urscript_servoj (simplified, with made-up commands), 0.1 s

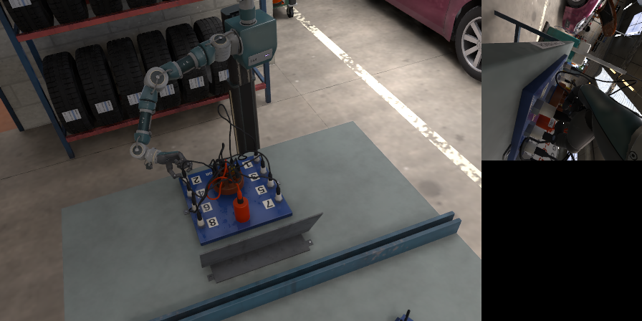R joints 70 86 -118 54 23 80 -27, 443 -569 57, 95 12 -30, -12 99 0, 14, tips 17 27 106, 18 67 108, 6 43 73, -10 39 64, -22 39 58. Torso joints 729. Base. Camera 1709 -874 1283, -67 30 -68, 48 87 -9
servoj([1.2172, 1.4943, -2.0673, 0.9416, 0.3938, 1.3956, -0.4725])
rq_move(219)
set_thumb([0.017, 0.027, 0.106])
set_index([0.018, 0.067, 0.108])
set_middle([0.006, 0.043, 0.073])
set_ring([-0.010, 0.039, 0.064])
set_little([-0.022, 0.039, 0.058])
set_torso([0.729])
set_base([0.000, 0.000, 0.0000])

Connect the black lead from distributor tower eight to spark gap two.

servoj([1.2120, 1.5692, -2.0541, 0.9864, 0.3615, 1.4195, -0.4781])
rq_move(218)
set_thumb([0.018, 0.027, 0.106])
set_middle([0.006, 0.043, 0.075])
set_ring([-0.010, 0.039, 0.065])
set_little([-0.021, 0.039, 0.059])
set_base([0.000, 0.000, 0.0002])
